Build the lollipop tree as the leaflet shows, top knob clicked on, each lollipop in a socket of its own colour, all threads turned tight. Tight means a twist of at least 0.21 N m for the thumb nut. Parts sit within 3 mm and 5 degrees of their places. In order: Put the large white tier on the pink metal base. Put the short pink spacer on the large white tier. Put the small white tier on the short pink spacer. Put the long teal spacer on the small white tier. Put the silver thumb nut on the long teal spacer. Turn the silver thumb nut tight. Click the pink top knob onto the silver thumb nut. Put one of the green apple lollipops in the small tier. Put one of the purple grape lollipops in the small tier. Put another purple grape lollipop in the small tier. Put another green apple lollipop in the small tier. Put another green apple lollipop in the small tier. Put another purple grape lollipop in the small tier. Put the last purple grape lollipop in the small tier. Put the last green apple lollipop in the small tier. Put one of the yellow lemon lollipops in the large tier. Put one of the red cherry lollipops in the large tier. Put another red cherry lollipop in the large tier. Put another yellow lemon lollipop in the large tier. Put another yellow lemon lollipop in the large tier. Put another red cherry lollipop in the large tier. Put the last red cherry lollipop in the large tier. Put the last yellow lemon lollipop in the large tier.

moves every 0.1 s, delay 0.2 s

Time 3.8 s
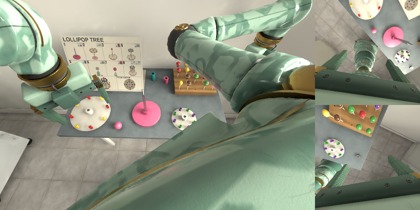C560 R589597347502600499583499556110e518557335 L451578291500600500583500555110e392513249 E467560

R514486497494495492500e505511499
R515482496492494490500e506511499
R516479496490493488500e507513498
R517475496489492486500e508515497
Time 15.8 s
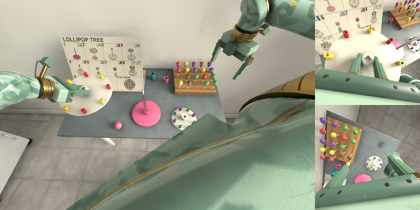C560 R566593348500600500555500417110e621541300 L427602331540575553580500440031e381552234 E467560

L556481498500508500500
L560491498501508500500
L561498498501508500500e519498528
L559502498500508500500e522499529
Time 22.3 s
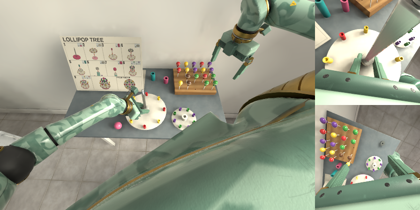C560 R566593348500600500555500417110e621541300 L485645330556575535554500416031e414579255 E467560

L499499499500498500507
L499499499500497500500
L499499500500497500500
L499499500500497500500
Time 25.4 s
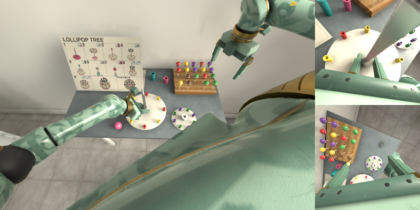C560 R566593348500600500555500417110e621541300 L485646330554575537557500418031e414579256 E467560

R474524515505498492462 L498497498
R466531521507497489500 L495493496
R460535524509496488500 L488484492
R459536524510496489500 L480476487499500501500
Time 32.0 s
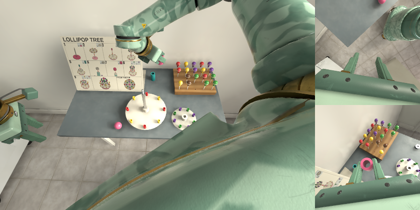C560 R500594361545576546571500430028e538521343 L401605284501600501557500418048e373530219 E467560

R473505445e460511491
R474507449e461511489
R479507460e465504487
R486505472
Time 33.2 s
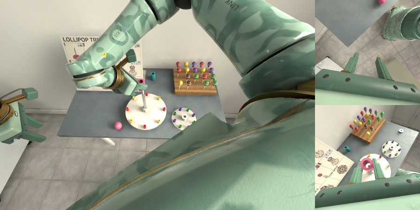C560 R484597329546576545571499429028e515524336 L401605284501600501557500418048e373530219 E467560

R501510500
R500512499
R500513499
R500512500
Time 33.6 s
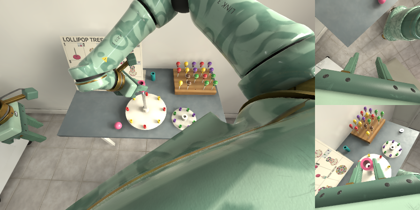C560 R484600329547575546571499429028e514527336 L401605284501600501557500418048e373530219 E467560

R501512500
R501512499
R500509499
R500505500
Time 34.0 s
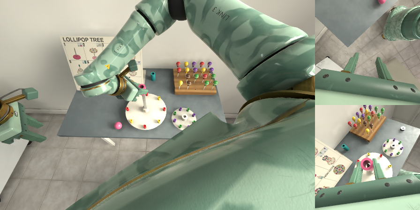C560 R484606329547575546571499429028e513531336 L401605284501600501557500418048e373530219 E467560

R500502500
R500501500
hold
hold
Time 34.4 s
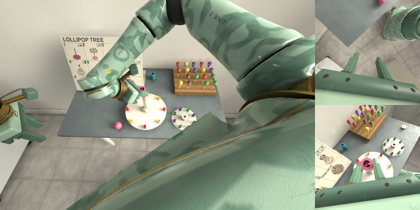C560 R484608329547575546571499429028e513532336 L401605284501600501557500418048e373530219 E467560

R501505500
R501512500
R500522499
R500531499
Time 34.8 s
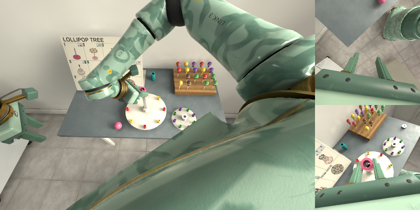C560 R484611330547575546571499429028e512534336 L401605284501600501557500418048e373530219 E467560

R500534499e497529497
R500535499
R500536499
R500534499
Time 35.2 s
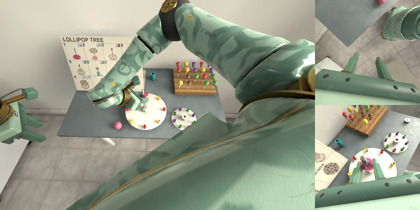C560 R484625329547575545570499429028e511545335 L401605284501600501557500418048e373530219 E467560

R500526499
R500517499
R500509499
R500505499500500500500
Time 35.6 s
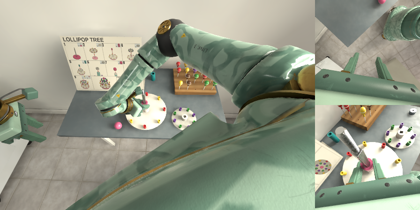C560 R484636329547575546570499429028e510553332 L401605284501600501557500418048e373530219 E467560

hold
R500500499
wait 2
R500500499500500500518
hold
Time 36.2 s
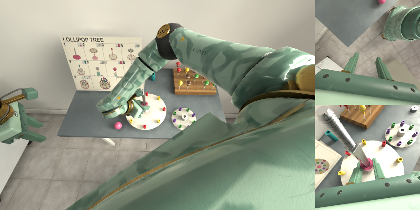C560 R484637329547575546570499429028e510554332 L401605284501600501557500418048e373530219 E467560

R500499500
hold
R499498499
R498495497
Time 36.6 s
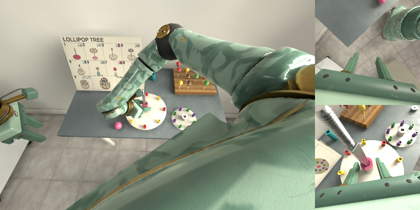C560 R484638329547575546570499429046e510554332 L401605284501600501557500418048e373530219 E467560

R494488492
R488479484
R493480472498500502500
R507491459495499505500
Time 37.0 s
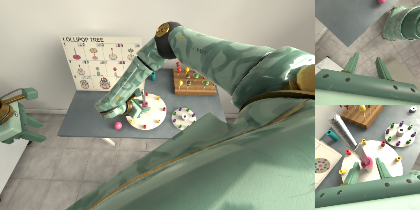C560 R482634327547575546571499429046e507551331 L401605284501600501557500418048e373530219 E467560

R523503456490497509500
R534510463486496514500
R540513479481496518500
R542514500477495520500
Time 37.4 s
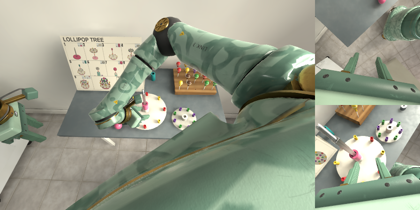C560 R487631311538584539573499432046e515553335 L401605284501600501557500418048e374530219 E467560

R542514515475495521500
R542513520475495521500
R542512520474495521500
R542511520474495521500
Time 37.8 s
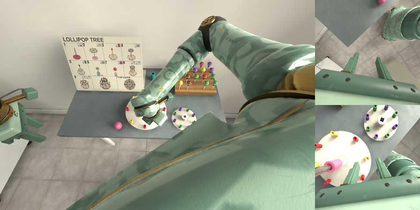C560 R503636311509599510578500437046e560555342 L401605284501600501557500418048e373530219 E467560

R541509521474495520500
R539507521475496519500
R537507521475497519500
R538509518475497518500
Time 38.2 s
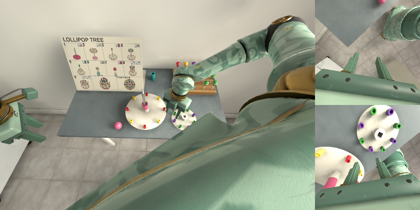C560 R520640320481595473583501444046e593550331 L401605284501600501557500418048e373530219 E467560

R536510515477497517500
R527509509482497513500
R517508504488498509500
R508505500
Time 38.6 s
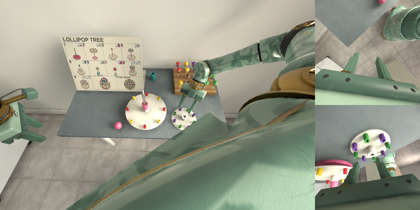C560 R535645328463574444585502447046e595554328 L401605284501600501557500418048e373530219 E467560

hold
hold
R500499500500500500500
hold
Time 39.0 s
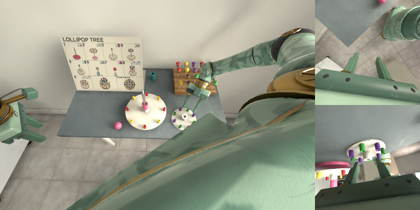C560 R538647329460567438586503448046e594556329 L401605284501600501557500418048e373530219 E467560

hold
R498502497500500500510
R496506494
R494510490
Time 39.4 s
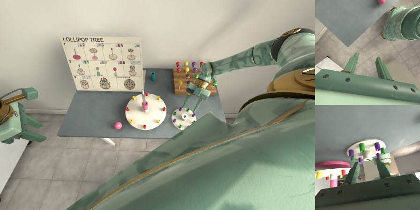C560 R538647329460567438586503448046e594556329 L401605284501600501557500418048e373530219 E467560

R493513487
R492515486
R492515486
R494511489
